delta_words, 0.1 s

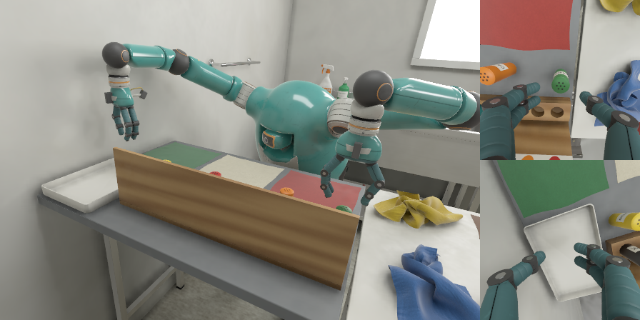R -354 284 861, 1 100 2, 73 1 -68, 44, tips 0 -31 146, 12 29 147, -12 30 147. L 260 302 555, -1 100 0, 88 1 -47, 60, tips 0 39 146, 12 -38 146, -12 -38 147. Base. Camera 425, 2 38 92, 100 -5 0

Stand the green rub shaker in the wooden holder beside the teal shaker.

R right 0 open 1t500500500i500500500m500499500 L right 1 down 4 away 1 tipaway 0 close 1t500500500i500500500m500501500 B500500500
